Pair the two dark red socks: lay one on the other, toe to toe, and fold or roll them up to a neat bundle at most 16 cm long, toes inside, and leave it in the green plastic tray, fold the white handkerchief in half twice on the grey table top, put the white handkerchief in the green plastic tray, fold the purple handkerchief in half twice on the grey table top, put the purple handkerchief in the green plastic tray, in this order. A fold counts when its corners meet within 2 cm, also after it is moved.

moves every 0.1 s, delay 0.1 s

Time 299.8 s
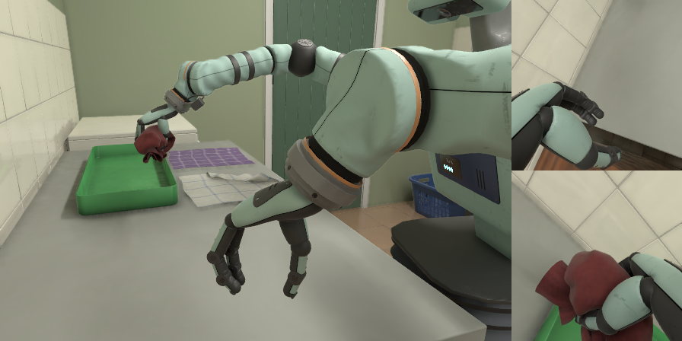C515 R437546469488599497403488480013t513522605i517547605m503548606e532494506 L502548331500600500596500472039t513487604i518434606m504434605e588502285

R470504538500501503500
R478512529500501503500
R486519518500501502500
R493524509
R497527504
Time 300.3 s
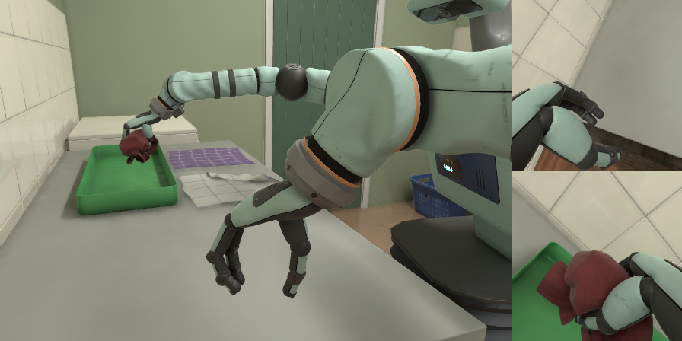C515 R423553486485599497403485481013t513522605i517547605m503548606e526509502 L502548331500600500596500472039t513487604i518434606m504434605e588502285

R500528501
R502528500
R502528499
R502527500
R503523500
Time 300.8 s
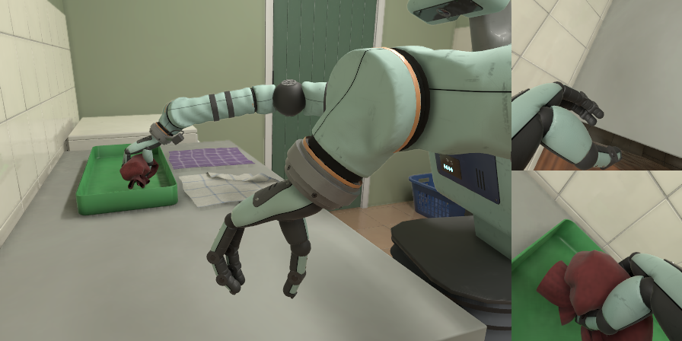C515 R422570486485599497403484481013t513522605i517547605m503548606e524519500 L502548331500600500596500472039t513487604i518434606m504434605e588502285

R503518499e497511493
R503509500e498506493
hold
hold
hold
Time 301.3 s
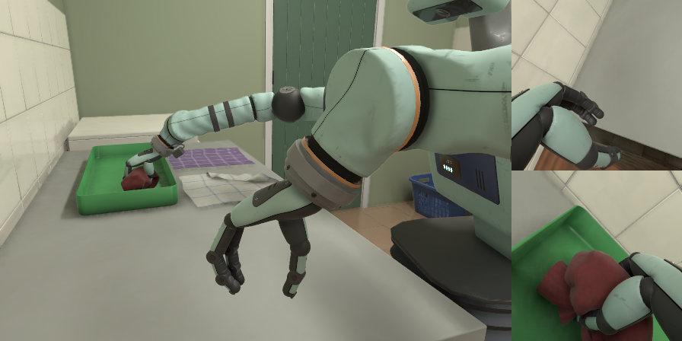C515 R422577486484599497403484481013t513522605i517547605m503548606e523523498 L502548331500600500596500472039t513487604i518434606m504434605e588502285

hold
hold
R503498499
hold
R503497499
hold
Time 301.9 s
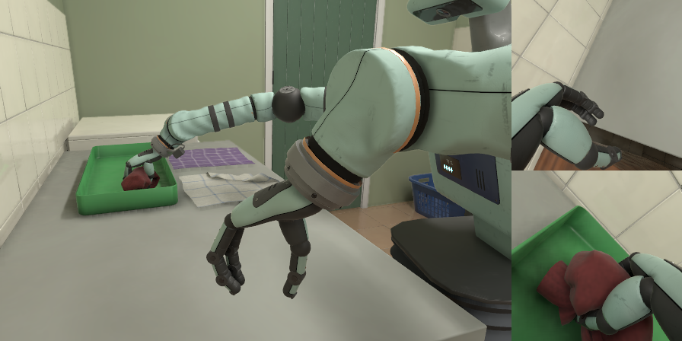C515 R422577486484599497403484481013t513522605i517547605m503548606e523523498 L502548331500600500596500472039t513487604i518434606m504434605e588502285

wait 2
Rt500500501i500501501m500501500
Rt500488502i501516503m500516502
Rt500475500i501534501m500531502
Rt500472498i500534499m500533500
Rt500477496i499526496m500527497
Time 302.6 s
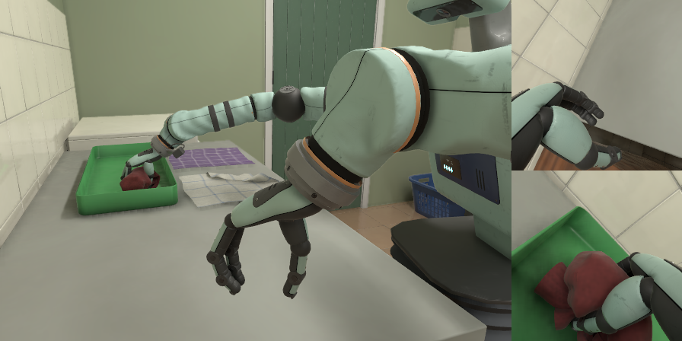C515 R422577486484599497403484481040t513510607i518564608m503563608e523522498 L502548331500600500596500472039t513487604i518434606m504434605e588502285

Rt500488497
Rt500496499i500506498
hold
hold
hold
R503494500
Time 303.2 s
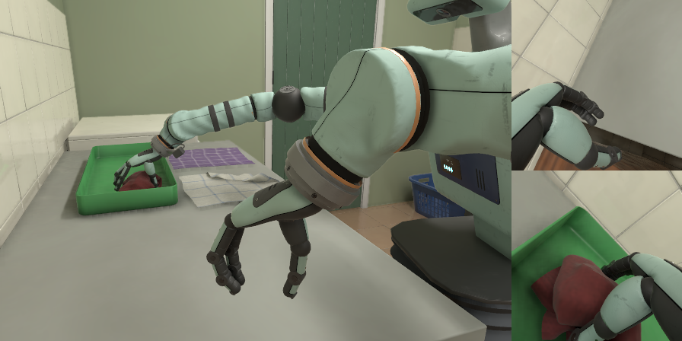C515 R422577486484599497403484481081t513489603i518589604m503589605e523522498 L502548331500600500596500472039t513487604i518434606m504434605e588502285

R503487500
R503480500
R503474500
R503472500
R503471500
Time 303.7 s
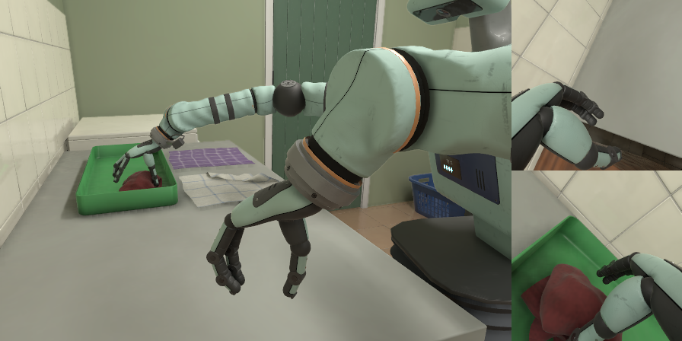C515 R422569486484599498403484481081t513490603i518589604m503590605e524518500 L502548331500600500596500472039t513487604i518434606m504434605e588502285

R503474500
R503477500
R502482500
R502490500
hold
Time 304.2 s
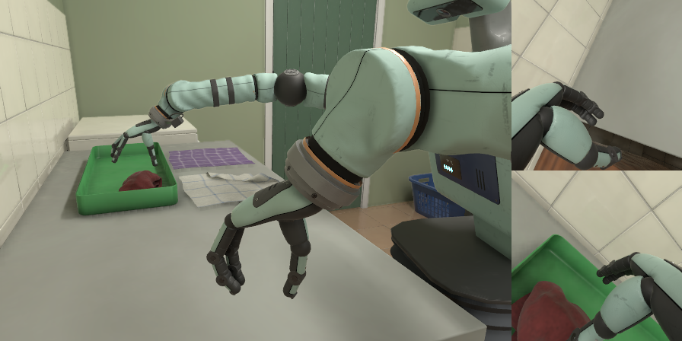C515 R422557486484599497403484481081t513490603i518589604m503590605e525512501 L502548331500600500596500472039t513487604i518434606m504434605e588502285

hold
hold
hold
R510498495500497500500t500504501i500492501m500495500 L500499505500502500500
R518498489500493499500t500510501i500486501m500490500 L499499510500504500500
R528497483501489498500t500512501i500486501m500489500e509487518 L498500517500506500500
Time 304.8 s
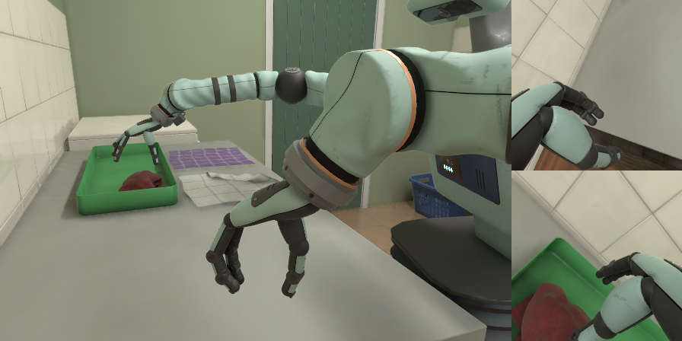C515 R425557484485599497404485478081t513492604i518584605m503587605e526511502 L502548332500600500595500470039t513487604i518434606m504434605e587503285

R536496476501485496500t500513500i500488500m500489500e513485519 L497501523500508500500
R546496470501481495500t500511500i500489500m500488500e514488521 L496501529500510501500
R552495464502477495500t500511500i500496500m500488500e515490520 L494502534500512501500
R555495462503476495500t500505500i500496500m500495500e512491515 L494502536500513500500
R556496461503476494500t500504500m500496500e509493510 L494503536500513500500
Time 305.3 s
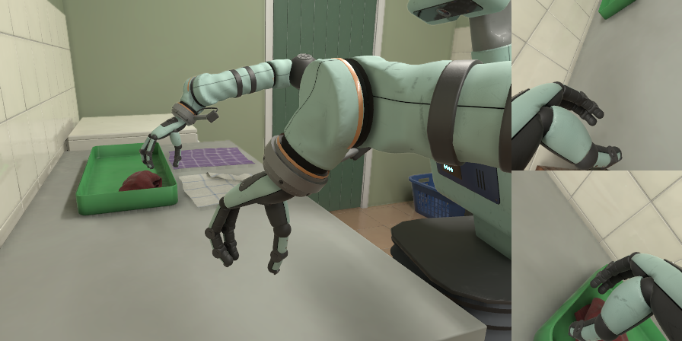C515 R447555468492600497416492447046t513510605i518568606m503569606e534503515 L499550347500600500588500453039t513487604i518434606m504434605e577506288

R556495461503475494500i500497500e507493506 L494503535500513501500
R556495461504475495500t501510499i500493499m500495499 L494502535500513501500
R557495461504475495500t500501500i500499500m500499500 L494502536500513500500
R557496460504475495500i500501500 L494503536501513500500
R555496461505475496500i500503500 L494503535501513501500
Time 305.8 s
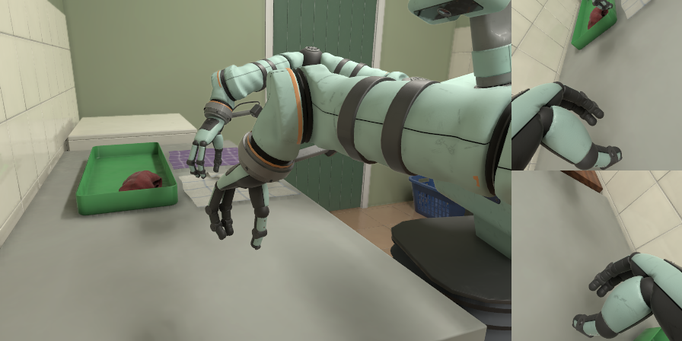C515 R478554448501600504448503415036t513515604i518563605m503565605e539498519 L495552367500600500574499433039t513487604i518434606m504434605e562511295

R554496462505476497500 L494502534500512501500e474507520
R549495466504479498500e492492484 L495502530500511500500e477505520
R542496471504482498500 L497501525500509500500
R531497479503487499500 L498500519501507501500
R521498486502491499500 L499501513501505501500
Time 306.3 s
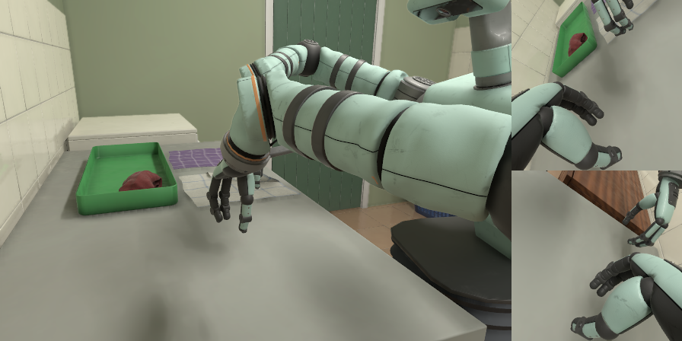C515 R503552430501599513484513402040t513513605i518565605m503566606e536494513 L492554383500600500559500419039t513487604i518434606m504434605e549514305

R511498493 L500499506
hold
L501498500
R501499500
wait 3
R500499500 L501498499
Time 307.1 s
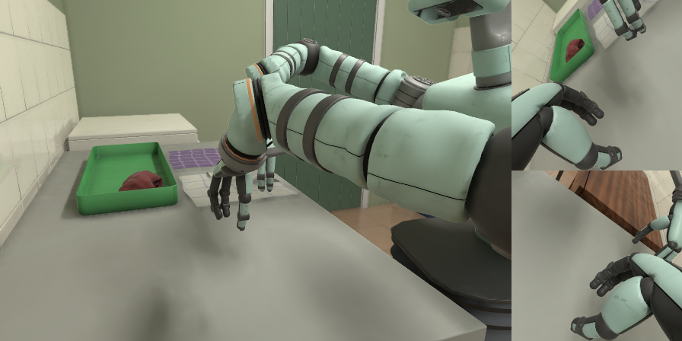C515 R506552427501599514489514402040t513513605i518565605m503566606e535493510 L491554386500600501556501417039t513487604i518434606m504434605e547516307

hold
hold
hold
B500498500
B500493501
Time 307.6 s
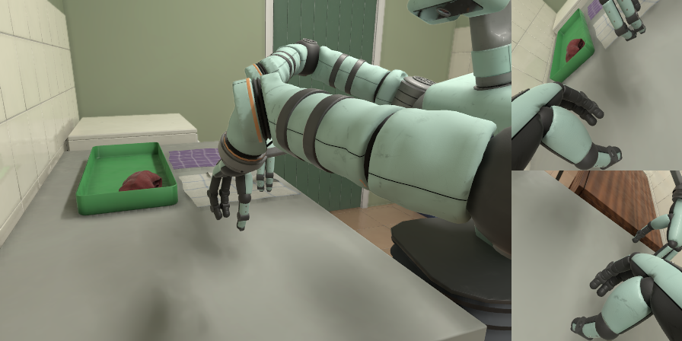C515 R506552427501599514489514402040t513513605i518565605m503566606e535493510 L491554385500600501556501417039t513487604i518434606m504434605e547516306

B500485502
B500476502
B500469503
B500462504
B500455504
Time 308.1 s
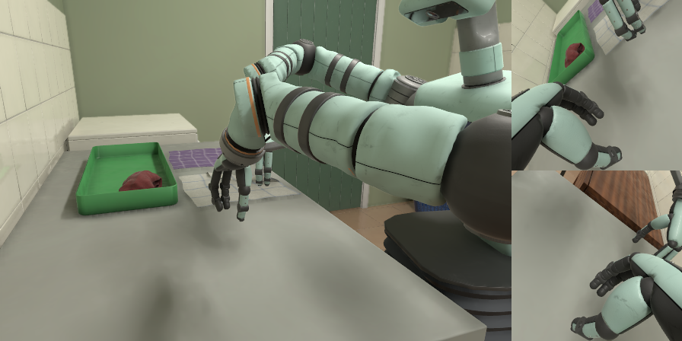C515 R505552438501599514490514402040t513513605i518565605m503566606e533493520 L491554396500600501557501418039t513487604i518434606m504434605e547516316

B500449504
B500444505
B500439506
B500435506
B500433506
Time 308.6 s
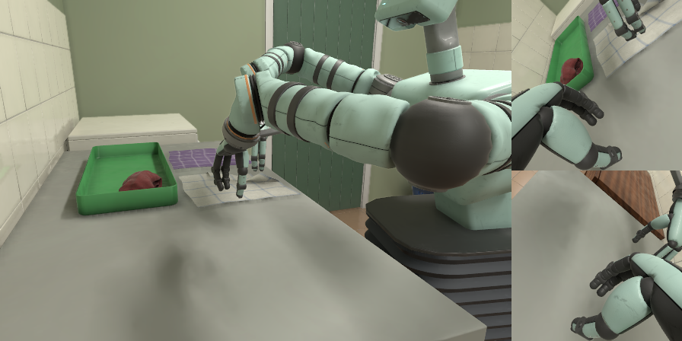C515 R503552466500599514492514401040t513513605i518565605m503566606e529493547 L489554423499600501558501419039t513487604i518434606m504434605e547516343

L501499501 B500431506
B500430507
B500430507
B500432506
B500434506
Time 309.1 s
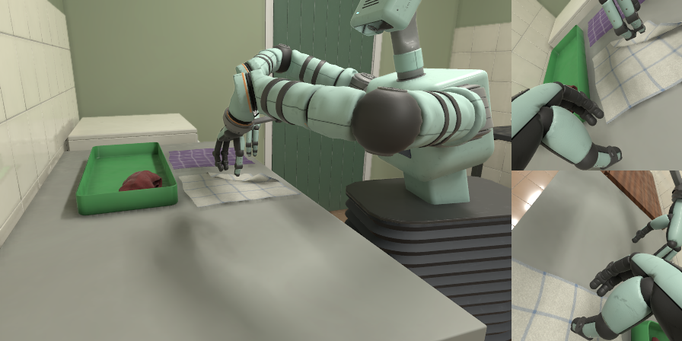C515 R498552501500599514494514401040t513513605i518565605m503566606e523493582 L486554458500600501560501420039t513487604i518434606m504434605e546516379

B500437506
B500440506
B500445505
B500450505
B500457504
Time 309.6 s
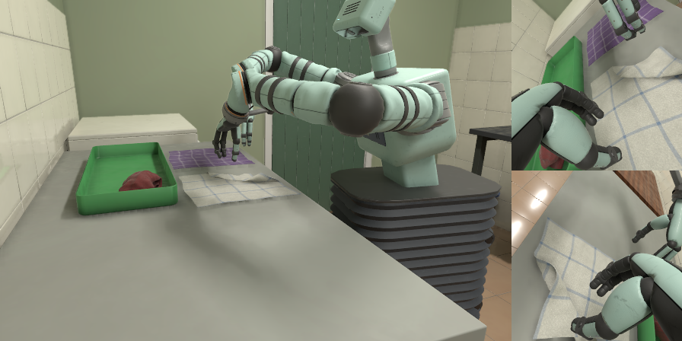C515 R494552532500599514496514401040t513513605i518565605m503566606e517493614 L483554489500600500562501422039t513487604i518434606m504434605e544516411

B500463503
B500471503
B500478502
B500486501
hold
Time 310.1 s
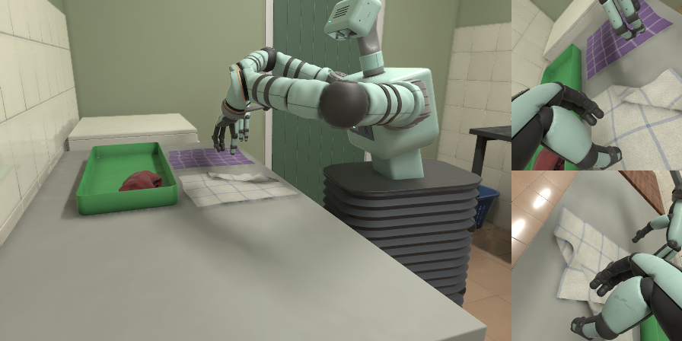C515 R492552547500599514498514401040t513513605i518565605m503566606e513493631 L481554504500600500563501422039t513487604i518434606m504434605e543516429

hold
hold
hold
hold
hold
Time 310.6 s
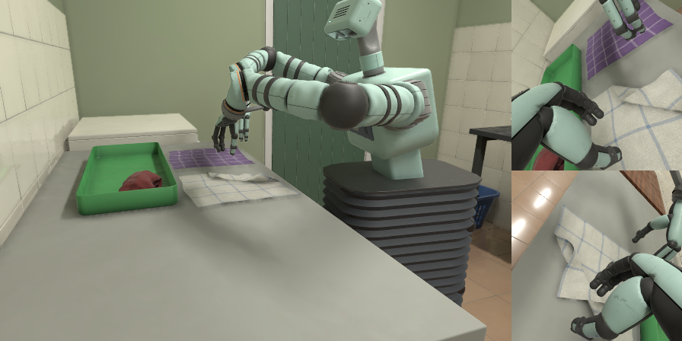C515 R492552547500599514498514401040t513513605i518565605m503566606e513493632 L481554504499600501563501422039t513487604i518434606m504434605e543516430

R501505498 L499505504
R501512494 L497512506
R500521491 L494521509
R500528489 L492527512
R501529490 L493528512
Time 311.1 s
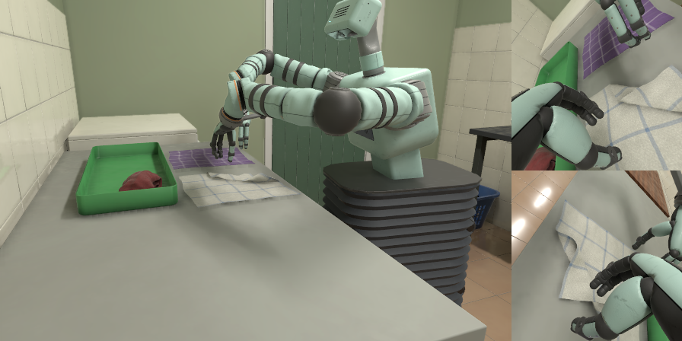C515 R492560544500599514498514401040t513513605i518565605m503566606e511496630 L478562507500600501563501422040t513487604i518434606m504434605e541519432

R501526492499500500500 L495526510
R501521495 L498521506
R501517498 L500517503
R501516499500500500500 L500516502
R501516499e496509494 L500516502
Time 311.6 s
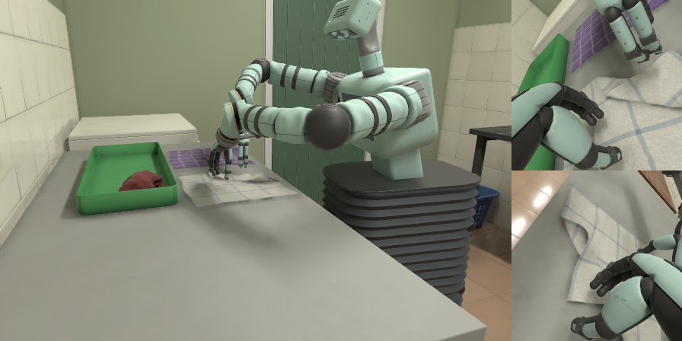C515 R491573541500599514498514401040t513513605i518565605m503566606e507503626 L476575511500600501563501422040t513487604i518434606m504434605e537527436

R501515500e497508496 L500515501
R501513500e497509496 L501512500
R501507500 L502507500
hold
hold
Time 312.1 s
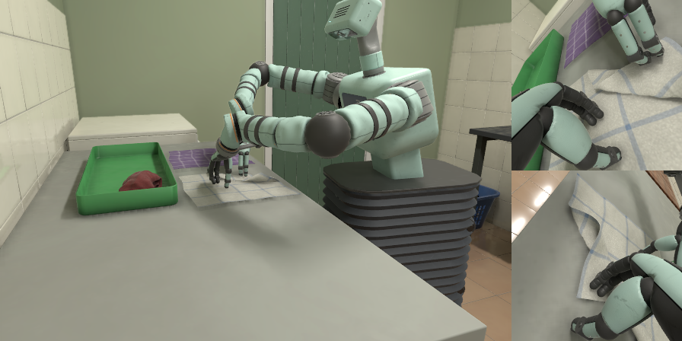C515 R491580540500599514498514401040t513513605i518565605m503565605e506507624 L476580511499600501563501422039t512486604i518434605m504434605e537531437

hold
R505500507i500501501
R510500514 Lt502501501
R513501519 Li500501500
R514501521
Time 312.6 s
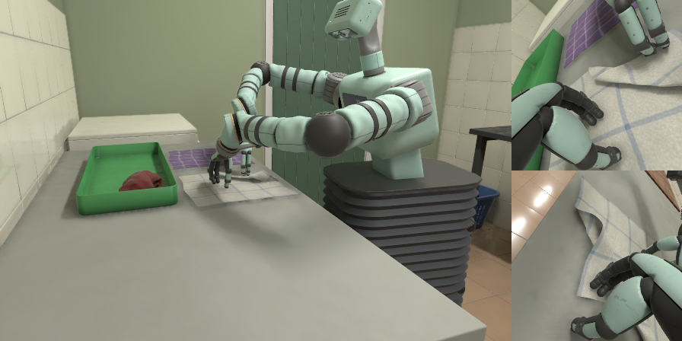C515 R494579544500599513498513401041t513513605i517566606m503566605e507506627 L476580511499600501563501422039t512486604i518434605m504434605e537531437

R515501521 Lt502502500
R515501521
R514501519
R512500516i501499500 L501502500
R507494510 L501496500
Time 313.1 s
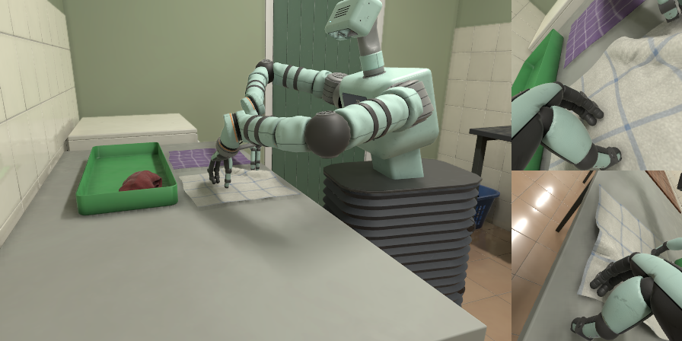C515 R501579554500599513498513401041t513513605i517566606m503566605e512505637 L476580511499600500563501422040t512487604i518435605m504435605e537531437

R503487504i501499499 L501488499t503501501i501500500
R502478499501499500500 L500478498500501500500t501500500
R504473495500497500500 L499472496500502500500t499499500
R506472487498494500500i499501500 L494470490500505500500i499500500
R507472478496490500500 L489471483500509500500i499500500
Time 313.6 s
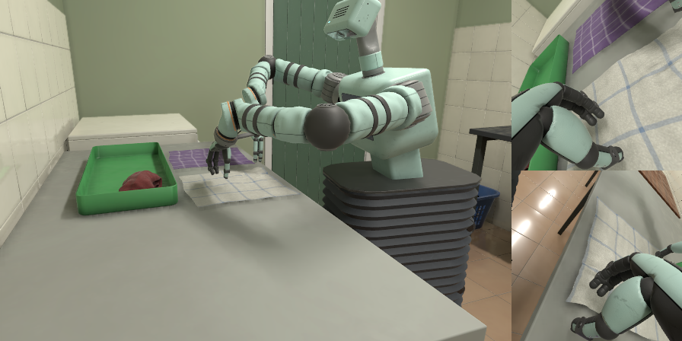C515 R503570554500599513501513401040t513513605i518565605m503566606e514501640 L475571510500600500561500421040t514487605i518435605m504434605e537527436

R509472469495486499500e490494479 L483470477500512500500
R510471464494484499500 L480469474500513500500
R511473466494485499500 L481470475500513500500
R510477472495487499500 L485474479499512500500
R507482480496490499500 L489480485499508500500
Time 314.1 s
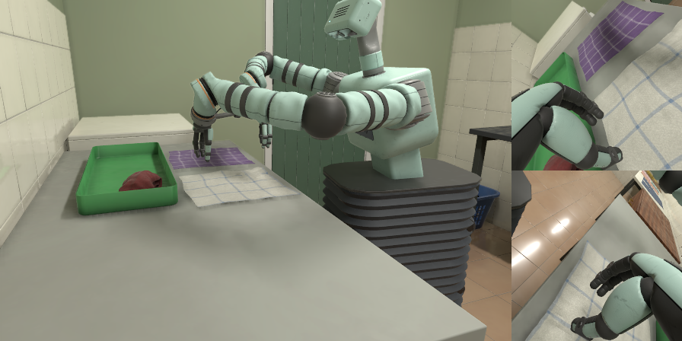C515 R507555537499600503527504404041t513513605i517566605m503566606e510498630 L465556497500600501541501409040t513487605i517435605m504434605e535522438

R505488487497494499500 L493487490499505500500
R503494493 L497492495
R502497498499499500500
L501499501500500500500
hold
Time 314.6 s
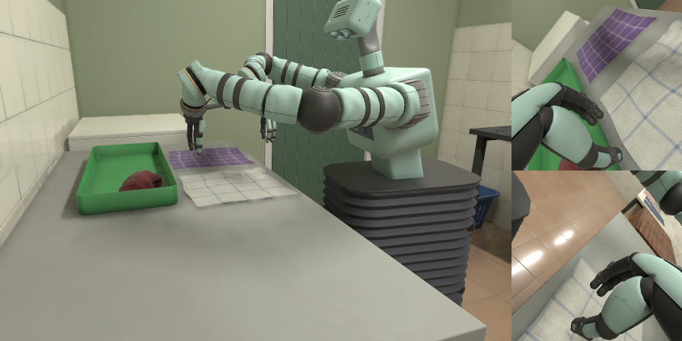C515 R509551532500600500535500406041t513513605i517566605m503566606e508498624 L462551493500600500535500406040t513487605i517435605m504434605e533519441

hold
hold
hold
R501506497 L500505503
R501513493 L499513506
R501522489 L497522509500500501500
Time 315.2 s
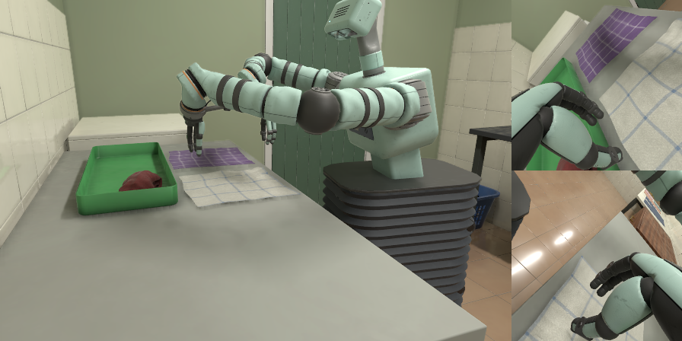C515 R509553531500600500535500406041t513513605i517566605m503566606e507499624 L461553494500600500535500406040t513487605i517435605m504434605e533520442

R501529485e491516482 L495529511
R501533483e491517480 L494533513
R501532484 L494532512
R502527489 L497526509
R502521494 L499520506501499501500
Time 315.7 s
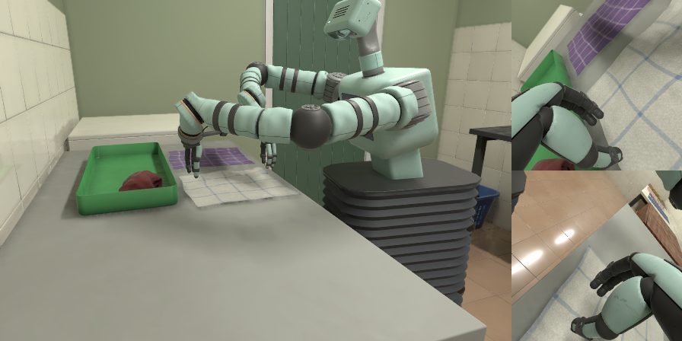C515 R509570522500600500535500406041t513513605i517566605m503566606e503507615 L458570500500600500535500406040t513487605i517435605m504434605e530529447

R502517497499500500500 L500517503
R502516498 L501516502
R501515500 L501515501
R501513501 L501513501
R501507501 L501507501
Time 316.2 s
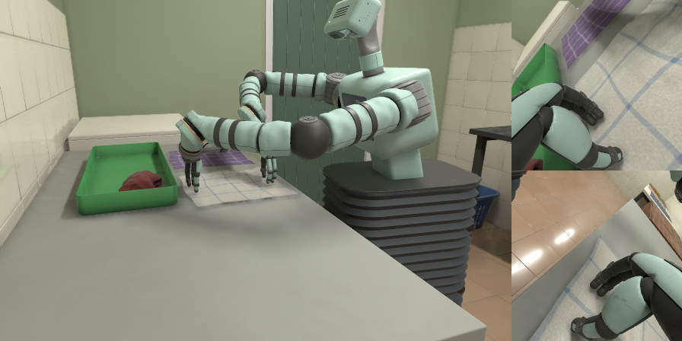C515 R509580521500600499535499406041t513513605i517566605m503566606e502514612 L457580501499600501536501407040t513487605i517435605m504434605e530535448

Rt500501500
R500503500
hold
Rt501503500i500498500m500497500 Lt501497500i500503500m500502500
Rt501505500i500495500m500495500 Lt501495500i500505500m500505500
Li500505500
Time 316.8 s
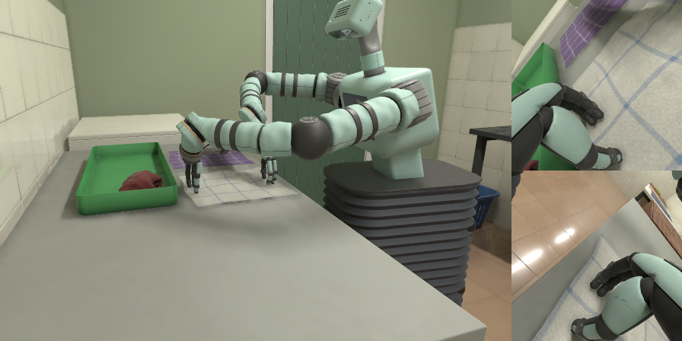C515 R509580521500600500535500406041t512512604i517566605m503565605e502515611 L457580501499600500536501407040t512488604i517435605m504435605e530536449

Ri500496500m500495500 Li500505500m500505500
Ri500496500m500495500 Lt501495500i500505500m500505500
Rt501505500i500496500m500495500 Li500505500m500505500
Rt501500500i500496500m500495500 Lt500495500i500505500m500505500
Ri500496500m500495500 L501503499t500495500i500505500m500505500
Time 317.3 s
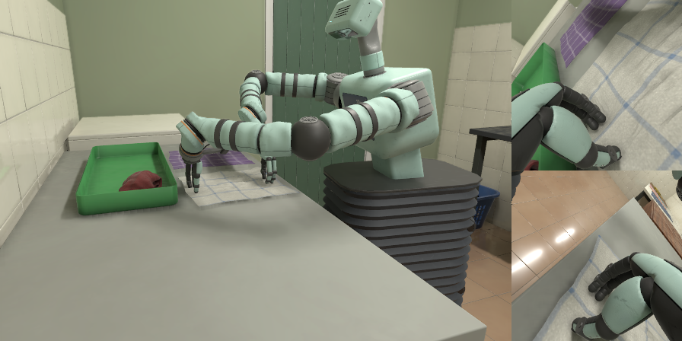C515 R509580521500600500535500406033t512513604i517559605m503557605e502515611 L457580501499600501536501407030t512485604i517442605m504443605e530536449

Ri500496500m500495500 Lt500495500i500506500m500505500
Ri500496500m500495500 Lt500494500i500506500m500505500
Ri500496500m500495500 Li500506500m500505500
Ri500496500m500495500 Lt501494500i500506500m500505500
Ri500496500m500495500 Lt501494500i500506500m500505500
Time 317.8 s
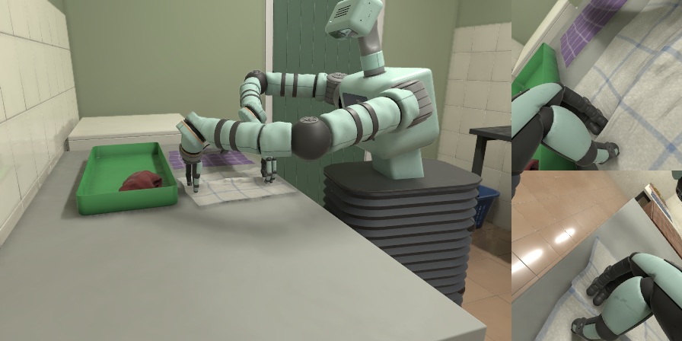C515 R509580521500600500535500406027t512512604i517553605m503550605e502515611 L457580501499600501536501407018t512481605i517450606m504450605e530536449

Ri500497500m500495500 Lt501493500i500506500m500505500
Ri500497500m500495500 Lt500493500i500506499m500505500
Ri500497500m500495500 Lt500493500i500507498m500505500
Ri501497500m500495500 Lt500493500m500505500
Ri501497500m500495500 Lm500505500
